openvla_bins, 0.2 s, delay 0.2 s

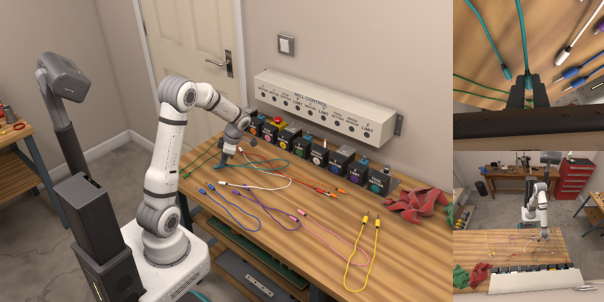R -17 50 1719, -29 76 58, -6 59 -80, 11. Base. Camera 1110, -9 -80 -59

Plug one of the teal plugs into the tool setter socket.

152 120 120 132 159 151 0 128 128 128
